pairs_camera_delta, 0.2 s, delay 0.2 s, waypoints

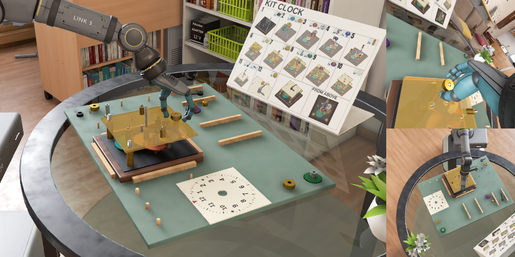R -42 -34 1188, -5 87 49, 98 14 -16, 34, tips 12 16 105, 20 63 105, 6 62 105. Base. Camera 649, 3 -87 -49

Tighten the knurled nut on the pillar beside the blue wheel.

position x=+2 y=-1 z=-2 rotation rx=+2.7 ry=-56.3 rz=-32.5 grip=+1 thumb thumb_x=+0 thumb_y=+0 thumb_z=+0 index index_x=+0 index_y=+0 index_z=+0 middle middle_x=+0 middle_y=+1 middle_z=+0
